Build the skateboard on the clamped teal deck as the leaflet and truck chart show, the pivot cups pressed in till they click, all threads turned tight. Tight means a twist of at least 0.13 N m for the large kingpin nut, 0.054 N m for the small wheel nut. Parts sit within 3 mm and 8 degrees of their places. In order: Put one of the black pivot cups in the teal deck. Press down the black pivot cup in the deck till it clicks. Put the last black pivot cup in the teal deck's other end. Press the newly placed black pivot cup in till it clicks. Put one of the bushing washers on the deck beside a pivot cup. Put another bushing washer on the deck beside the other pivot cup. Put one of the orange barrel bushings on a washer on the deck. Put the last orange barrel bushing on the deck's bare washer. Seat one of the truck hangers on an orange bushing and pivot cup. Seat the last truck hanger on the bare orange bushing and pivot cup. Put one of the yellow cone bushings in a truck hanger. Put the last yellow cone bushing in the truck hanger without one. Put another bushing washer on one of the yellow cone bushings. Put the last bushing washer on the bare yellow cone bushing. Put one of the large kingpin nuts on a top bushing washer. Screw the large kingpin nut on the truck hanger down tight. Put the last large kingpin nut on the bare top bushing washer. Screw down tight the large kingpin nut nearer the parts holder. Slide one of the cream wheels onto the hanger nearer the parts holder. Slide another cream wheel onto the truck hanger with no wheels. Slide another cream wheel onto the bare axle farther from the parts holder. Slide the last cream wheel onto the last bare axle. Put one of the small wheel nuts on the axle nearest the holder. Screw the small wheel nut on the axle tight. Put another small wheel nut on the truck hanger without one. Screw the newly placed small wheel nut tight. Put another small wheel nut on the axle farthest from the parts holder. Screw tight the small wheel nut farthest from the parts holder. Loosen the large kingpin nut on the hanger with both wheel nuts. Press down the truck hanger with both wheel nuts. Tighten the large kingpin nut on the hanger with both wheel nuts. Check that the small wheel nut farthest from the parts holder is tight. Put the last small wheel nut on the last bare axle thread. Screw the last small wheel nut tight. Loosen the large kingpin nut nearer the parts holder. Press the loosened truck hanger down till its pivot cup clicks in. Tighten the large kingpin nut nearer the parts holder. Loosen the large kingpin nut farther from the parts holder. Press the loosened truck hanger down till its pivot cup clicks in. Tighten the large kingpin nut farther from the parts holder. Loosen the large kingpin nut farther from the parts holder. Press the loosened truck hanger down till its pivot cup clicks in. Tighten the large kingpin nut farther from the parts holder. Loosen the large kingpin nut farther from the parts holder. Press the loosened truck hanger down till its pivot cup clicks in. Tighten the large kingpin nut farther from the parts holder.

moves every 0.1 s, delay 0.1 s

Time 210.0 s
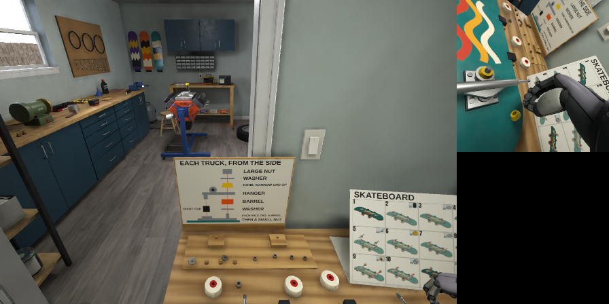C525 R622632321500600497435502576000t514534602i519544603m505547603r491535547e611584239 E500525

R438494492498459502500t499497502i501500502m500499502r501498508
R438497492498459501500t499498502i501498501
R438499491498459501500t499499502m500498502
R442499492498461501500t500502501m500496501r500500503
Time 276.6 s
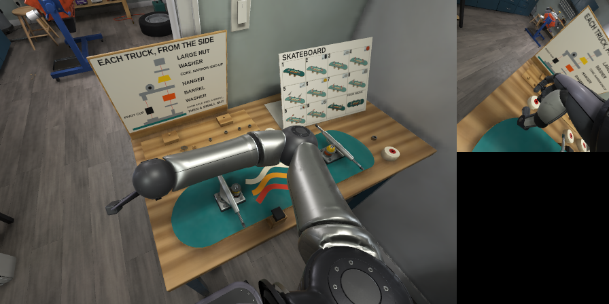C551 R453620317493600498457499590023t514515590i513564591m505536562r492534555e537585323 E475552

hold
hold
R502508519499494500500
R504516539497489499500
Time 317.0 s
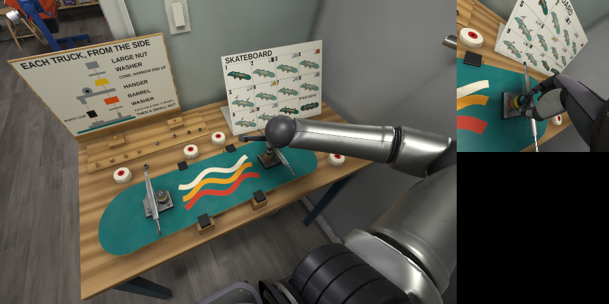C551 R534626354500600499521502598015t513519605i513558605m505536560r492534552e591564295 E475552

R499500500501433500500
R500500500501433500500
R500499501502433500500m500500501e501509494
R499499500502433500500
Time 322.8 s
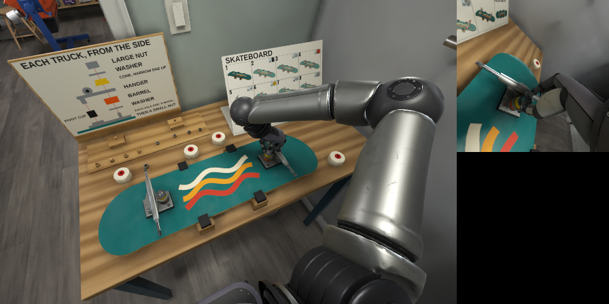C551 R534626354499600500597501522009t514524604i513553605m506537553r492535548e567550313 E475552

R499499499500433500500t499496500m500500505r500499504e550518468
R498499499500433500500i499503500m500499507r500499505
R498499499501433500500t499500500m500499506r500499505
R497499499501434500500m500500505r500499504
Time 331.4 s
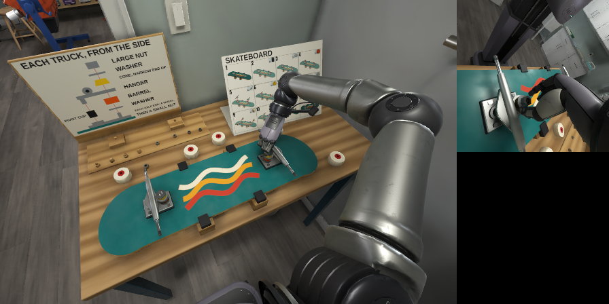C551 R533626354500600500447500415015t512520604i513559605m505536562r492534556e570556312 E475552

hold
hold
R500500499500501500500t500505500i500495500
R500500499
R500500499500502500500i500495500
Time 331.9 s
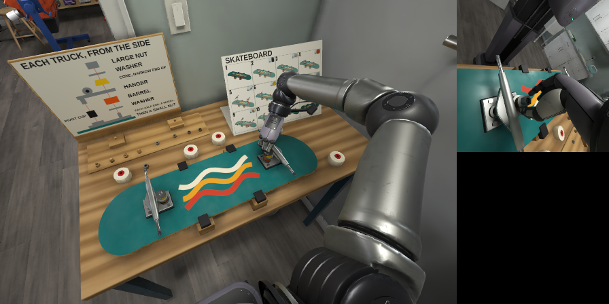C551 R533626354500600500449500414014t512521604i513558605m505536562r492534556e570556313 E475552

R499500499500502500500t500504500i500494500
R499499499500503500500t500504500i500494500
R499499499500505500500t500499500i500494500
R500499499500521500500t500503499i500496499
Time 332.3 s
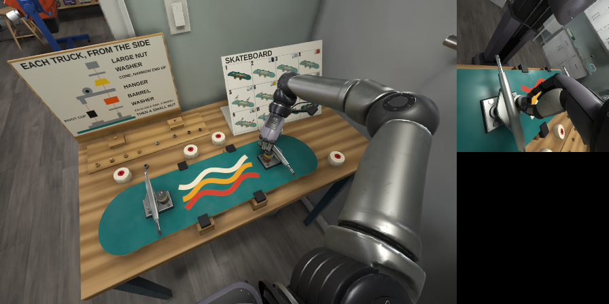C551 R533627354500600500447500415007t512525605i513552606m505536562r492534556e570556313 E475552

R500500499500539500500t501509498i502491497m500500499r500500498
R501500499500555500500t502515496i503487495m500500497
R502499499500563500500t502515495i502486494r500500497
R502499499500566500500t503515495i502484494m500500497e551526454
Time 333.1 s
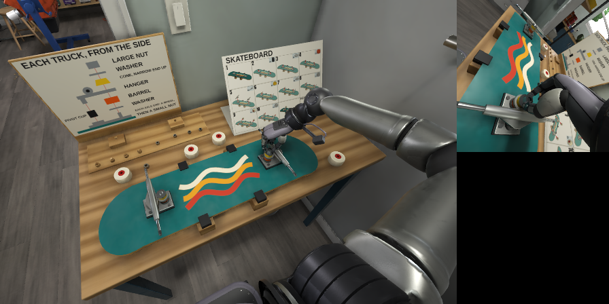C551 R534627354502600499401502510004t511529604i513553606m505537558r492534552e594568293 E475552

R500499500501568500500t504512496m500500497r500500498
R500499500501568500500
R500499500501568500500
R500499500501568500500m500501498r500501498
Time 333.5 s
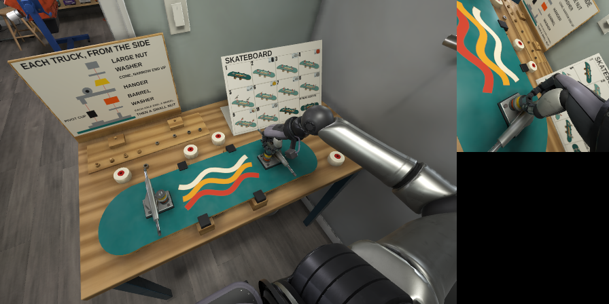C551 R533627354501600498434502576004t512528604i513552606m505537555r492534550e598585282 E475552

R500499499501568500500
R501499499502568499500
R501499499502568499500e462418551
R501499499501568498500r499501499
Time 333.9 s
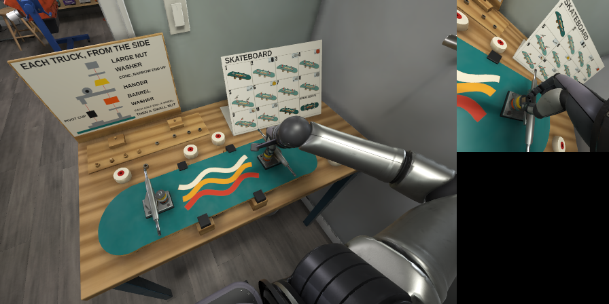C551 R533627354499600498506502600005t513528604i513552606m505538553r492535548e595574290 E475552

R501499499501568498500
R500499499501568499500
R500499499501568499500t500514495
R499499499500568499500e454494529
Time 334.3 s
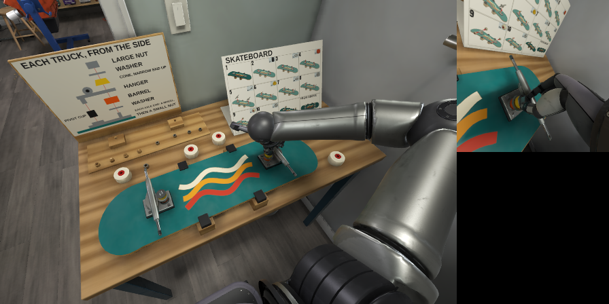C551 R534627354499600499574501567005t514526604i513550606m505538553r491536547e578552306 E475552

R499499499500565499500
R498499498500548500500
hold
hold
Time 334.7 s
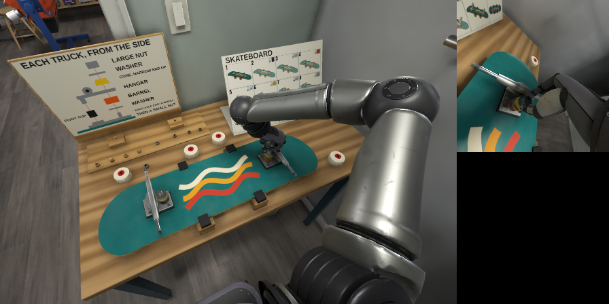C551 R534627354500600500600500500006t513526604i513550605m505538553r491536547e565550314 E475552

R499499499500502500500
hold
hold
hold
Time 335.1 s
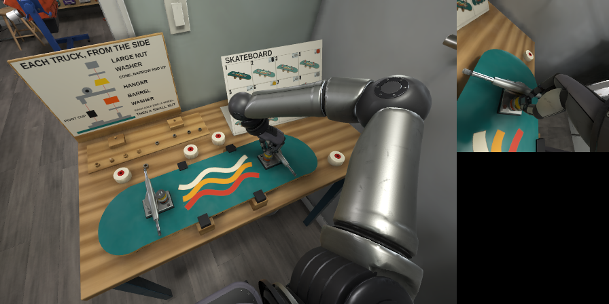C551 R534627354500600500600500492006t513526604i513550605m505538553r491536547e563551314 E475552

R499499499500499500500t500509498i501492498
R499498499500494500500t500501500i500499500
R499498499500476500500t500499500i500501500
R500498499501457500500t500497500i500502500e524499487
R500499499501442500500t500496499i500503499
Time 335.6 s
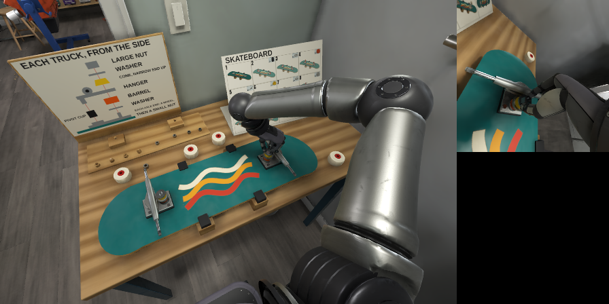C551 R534627354500600499600500500007t513525605i513552606m505538553r491536547e564550314 E475552

R500499499501435500500t500494500i500507499m500500502r500499502
R499499499500433500500t500494500m500499504r500499504e549516468
R498499499500433500500i500504500m500498505r501498505
R498499499500435500500t499500500m500499506r501499505
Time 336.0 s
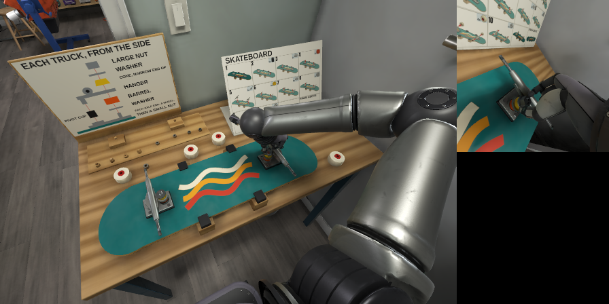C551 R534627355499600500577501564016t513519604i513558605m505537554r491535549e577551306 E475552

R497499499501435500500t500502500m500500505r500499504
R497499499501435500500m500501504r500500503e542587448
R497500499501434500500m500500502r500500502
R500500500501434499500m500500502
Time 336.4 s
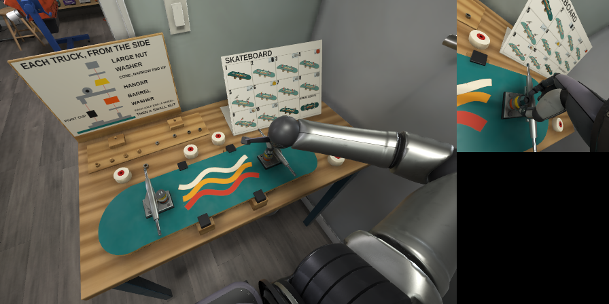C551 R533626354499600498512502599016t513519604i513559605m505536561r491534554e594571292 E475552

R501499500502433499500r500500501
R500499500502433500500e501511493
R500499500501433501500
R499499501501432501500
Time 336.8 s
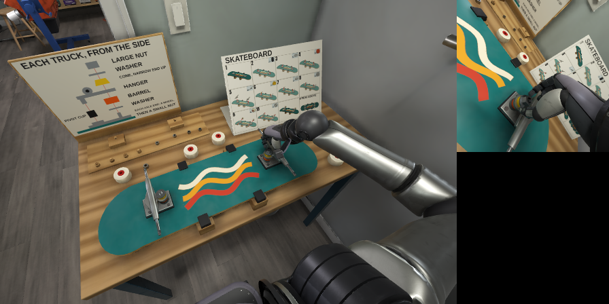C551 R533627354501600498440502580015t513520604i513559605m505536562r492534555e598585282 E475552

R499499500501432501500
R500498500501433501500
R500497501501434501500
R498497501500434501500
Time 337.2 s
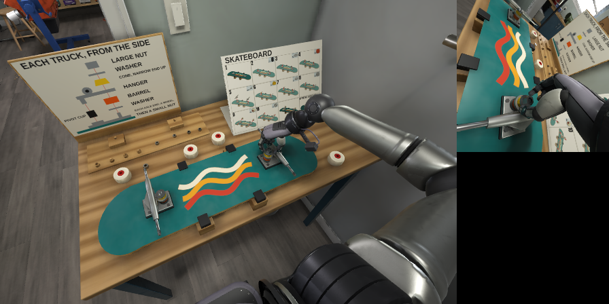C551 R534627354502600499401502515015t513520604i513559605m505536562r492534555e594571291 E475552

R495498501500433502500
R495498499500432502500
R496499499500435502500
R497499498499452501500
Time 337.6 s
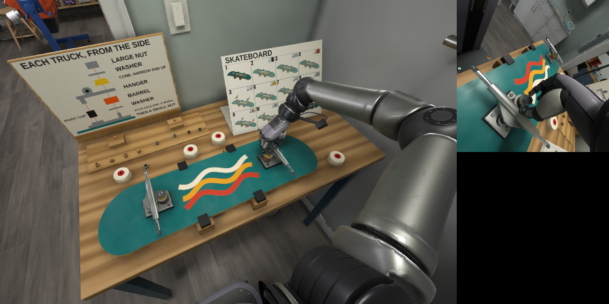C551 R534626354501600500418501443015t513520604i513559605m505536562r492534555e578557307 E475552

R498499498499473500500
hold
R500499499
hold
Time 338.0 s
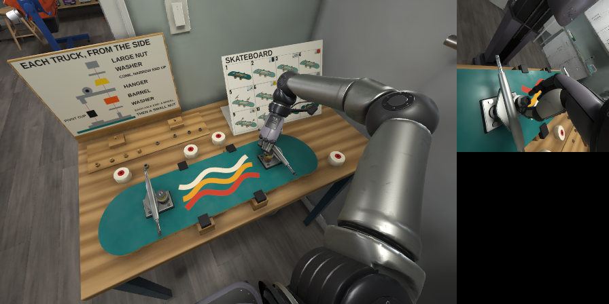C551 R533626354500600500449500414015t513520604i513559605m505536562r492534555e569556313 E475552

hold
R499500499t500505500i500495500
R499500499501501500500
R500500499500502500500i500495500
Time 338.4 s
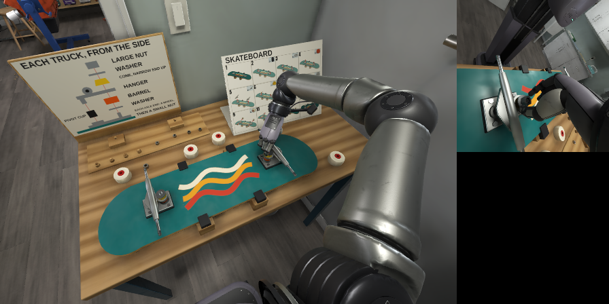C551 R533626354500600500449500414013t513522604i513557605m505536562r492534555e569556313 E475552

R500500499500503500500t500504500i500495500
Rt500504500i500495500
R499499499500504500500t500504500i500495500
R500499499500515500500t501505499i501494499
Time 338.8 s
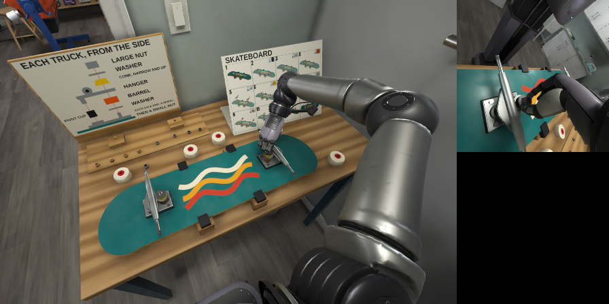C551 R533627354500600500447500415007t513525605i513552606m505536562r492534555e569556313 E475552

R500499499500528500500t502516494i503484493m500500498r500500498
R500500499501539500500t503527488i505474487m500500497
R500499499501545500500t504529486i506472485r500500497
R500499499500548500500t504529486i505471485m500500497
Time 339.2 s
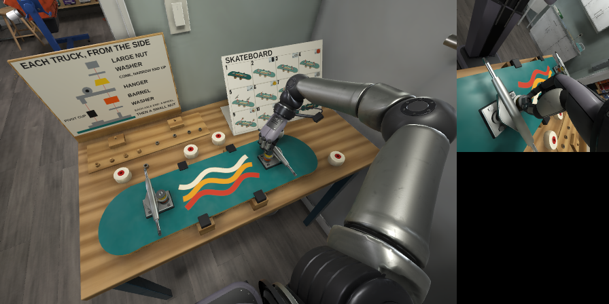C551 R533627354501600500423501436004t512527604i513551605m505537560r492534554e575556309 E475552

R500499499500549500500m500500497r500500498
R501499499500549500500t505528487i506471485r500500498e538522464
R500499499500549500500m500500497r500500498
R499499499500548501500
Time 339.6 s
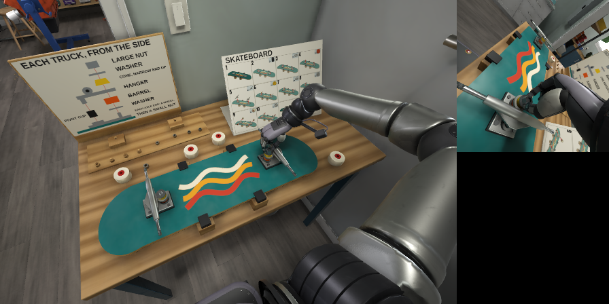C551 R534627354501600500401501486003t510529604i514551606m505537557r492534551e587559300 E475552

R498499500501548501500t508527487m500500497r500500498e526565463
R498499501501549501500
R500499500501550500500
R501499500501550499500m500501498r500501498
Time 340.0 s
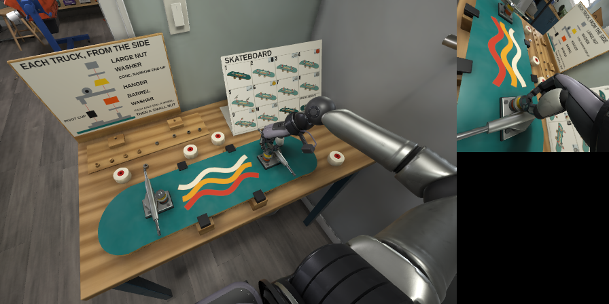C551 R533627354500600499408500540004t510528604i513550605m506537554r492534549e596578288 E475552

R501499500501550499500
R501499500501550500500
R501499500501549500500
R501499499500549500500t508529486i506472485r500501499
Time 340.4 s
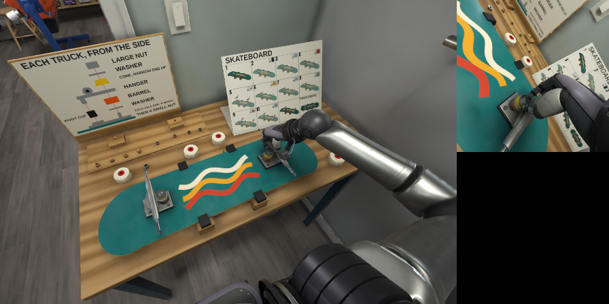C551 R533627354500600499445501583004t511528604i513551605m506538553r492535548e598585282 E475552

R500499499500549500500
R500499499500550500500
R500499499501550499500
R500499499501550499500
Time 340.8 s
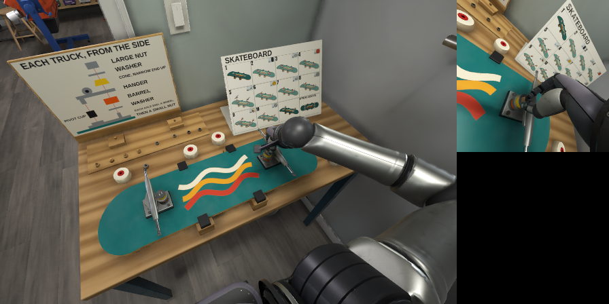C551 R533627354499600499497501600004t515528604i513551605m506538553r492536547e597579286 E475552

R500499499500549499500t503529486e466436540
R500499499500549499500
R500499499500549499500
R499499499500550498500
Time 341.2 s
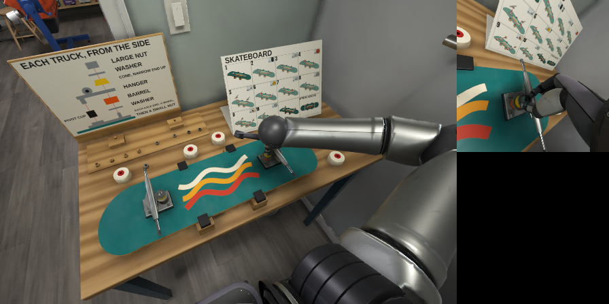C551 R534627354499600499551501586004t515527604i513550605m506538553r492536547e587560299 E475552

R499499499500549499500
R499499499500549499500e462489525
R499499499500549499500
R499499499500549499500
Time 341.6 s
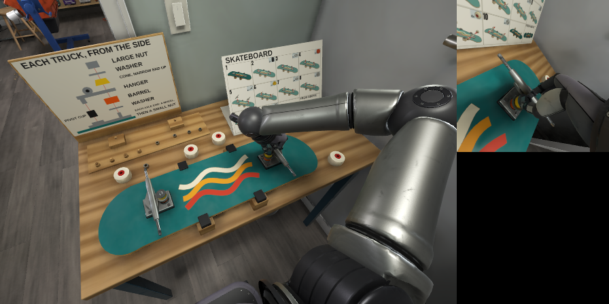C551 R534627354499600500589501545004t515527604i513550605m506538553r492536547e574551309 E475552

R499499500500546500500t502529486
R500499500500533500500e485503509
R500499499
R500499499
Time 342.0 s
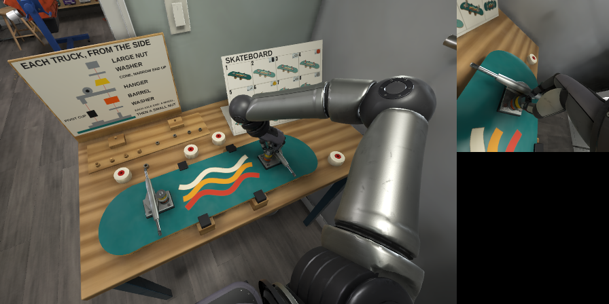C551 R534627354500600500600500499004t514527604i513550605m506538553r492536547e565550314 E475552

hold
hold
R500499499501495500500t502522491i504478490
R500498499501491500500t500508498i501492498
R500498499500488500500t500499500i500501500
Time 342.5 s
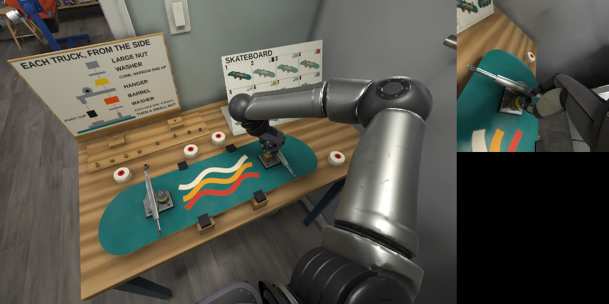C551 R534627354500600500600500497004t513527604i513550605m506538553r492536547e564551314 E475552

R499499499500486500500t500498500i499502500
R499499499500486500500t500497500i500503500
R499499499500483500500t500497500i500504500
R500499499500469500500t499495500i500507500m500499504r500499504e518502490
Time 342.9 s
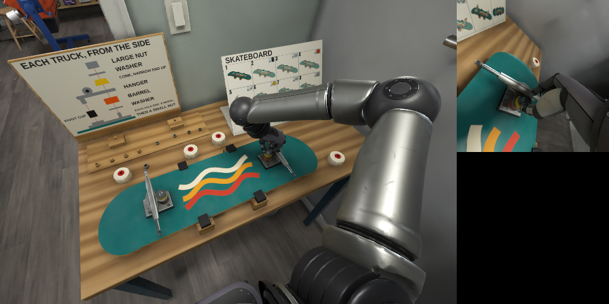C551 R534627354500600500599500512009t514524604i513553606m506538553r492536547e566550313 E475552

R500499500500453500500i500505500r500498505
R500498499500441500500m500499507r500498506e543512474
R499498499500436500500t500499500r500499505
R499499499501435500500m500500505r500500504
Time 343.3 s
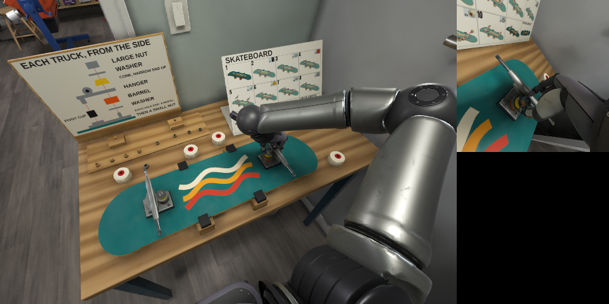C551 R534627355500600499584501554015t513520604i513558606m506536557r492534551e574551308 E475552

R498499499501435500500m500500502
R496500499501434500500m500500502
R496500499501434500500e537586448
R497500499501433500500
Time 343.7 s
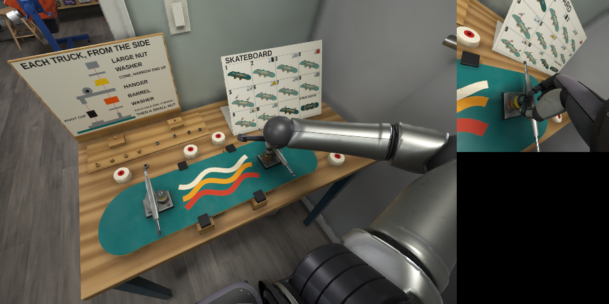C551 R534626355500600499525501597016t513519604i513559606m506536561r492534555e592566294 E475552

R500500500501438500500
R501498501502455500500
R500498501
hold
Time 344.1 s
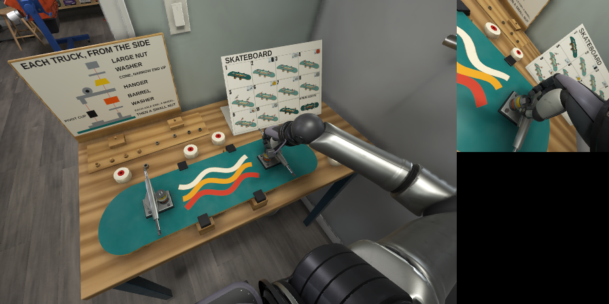C551 R533627354500600499456501590016t513519604i513559606m506536562r492534555e598585282 E475552

hold
hold
hold
R499501500t500505500i500494500
R499501500500501500500
